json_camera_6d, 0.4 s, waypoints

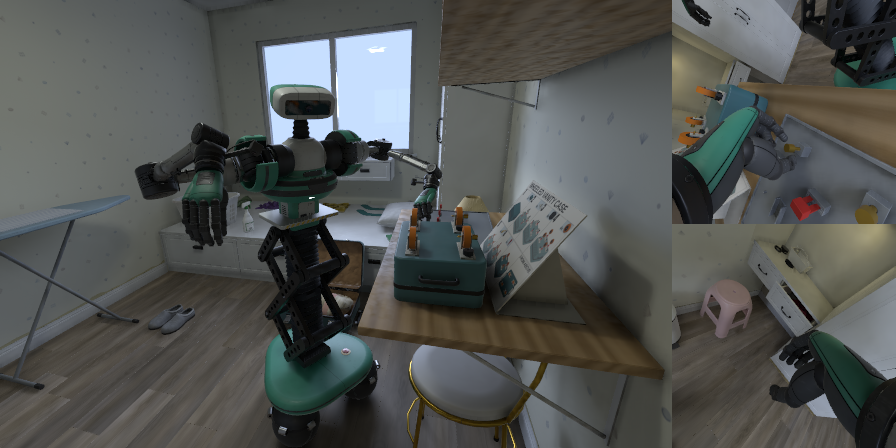R -248 23 686, 5 95 30, 9 30 -95, 42, tips 15 18 125, 21 75 125, 4 76 125, -12 76 122, -28 78 109. L 371 -9 1344, 21 97 11, 76 -23 61, 14, tips 15 -27 124, 16 -67 125, 7 -44 75, -10 -40 66, -22 -39 59. Base. Camera 1336, -4 -95 -30
{"right": {"position": [-0.248, 0.023, 0.686], "rotation": [0.994, -0.077, 0.071, 0.091, 0.296, -0.951], "gripper": 0.042, "thumb": [0.015, 0.018, 0.125], "index": [0.021, 0.075, 0.125], "middle": [0.004, 0.076, 0.125], "ring": [-0.012, 0.076, 0.122], "little": [-0.028, 0.078, 0.109]}, "left": {"position": [0.371, -0.009, 1.344], "rotation": [-0.615, 0.046, 0.787, 0.761, -0.229, 0.608], "gripper": 0.014, "thumb": [0.015, -0.027, 0.124], "index": [0.016, -0.067, 0.125], "middle": [0.007, -0.044, 0.075], "ring": [-0.010, -0.040, 0.066], "little": [-0.022, -0.039, 0.059]}, "base": [0.000, 0.000, 0.000]}

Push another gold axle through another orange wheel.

{"right": {"position": [-0.248, 0.023, 0.686], "rotation": [0.994, -0.076, 0.081, 0.100, 0.294, -0.950], "gripper": 0.042, "thumb": [0.015, 0.019, 0.124], "index": [0.021, 0.075, 0.125], "middle": [0.004, 0.076, 0.126], "ring": [-0.012, 0.076, 0.122], "little": [-0.028, 0.078, 0.109]}, "left": {"position": [0.371, -0.010, 1.344], "rotation": [-0.609, 0.044, 0.792, 0.766, -0.227, 0.602], "gripper": 0.005, "thumb": [0.015, -0.033, 0.124], "index": [0.016, -0.063, 0.125], "middle": [0.007, -0.044, 0.075], "ring": [-0.010, -0.041, 0.066], "little": [-0.021, -0.038, 0.058]}, "base": [0.001, 0.000, 0.000]}
